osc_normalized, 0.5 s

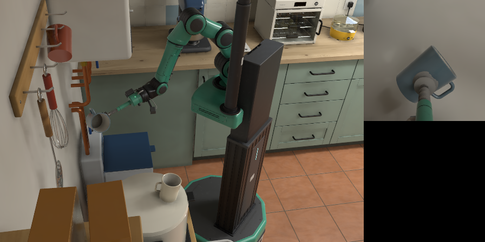R 341 524 454, 34 91 -24, -38 37 85, 0. Camera -643 1402 1419, 44 -66 -61, -82 -58 3

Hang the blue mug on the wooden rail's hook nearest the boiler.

[-0.041, 0.184, 0.683, -0.055, -0.317, -0.238, 1.00]
